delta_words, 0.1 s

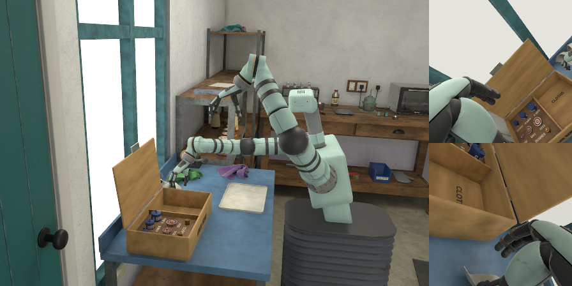R -141 679 1597, 0 100 0, -81 0 -58, 46, tips 13 10 104, 18 68 106, 4 68 106. L 49 280 1307, 0 100 0, 99 0 -17, 81, tips 13 10 103, 18 -89 104, 3 -90 105. Base. Camera 758, 1 28 96, 100 -3 0

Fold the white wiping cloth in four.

R right 2 down 17 away 2 cw 4 close 4t500502500i500498500m500499500 L right 0 tipaway 0 B500500500
